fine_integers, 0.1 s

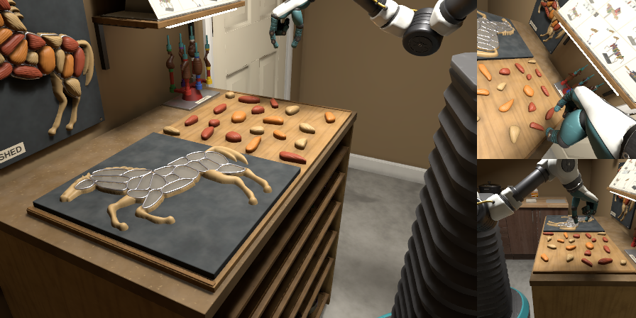R 522 -388 215, 0 0 -100, 98 21 0, 22, tips 15 20 124, 16 71 125, 6 43 74, -10 41 66, -21 39 59. Base. Camera 386 789 471, 20 -86 -47, -97 -22 -1
52161,-38832,21521,-19686,-24477,-29,2237,1518,2003,12399,1563,7140,12510,577,4339,7397,-975,4051,6568,-2123,3903,5928,0,0,0

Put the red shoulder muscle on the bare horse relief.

52579,-39082,19739,-19571,-24552,-33,1839,1518,2003,12499,1563,7340,12510,677,4339,7397,-978,4054,6621,-2108,3900,5899,6,8,1
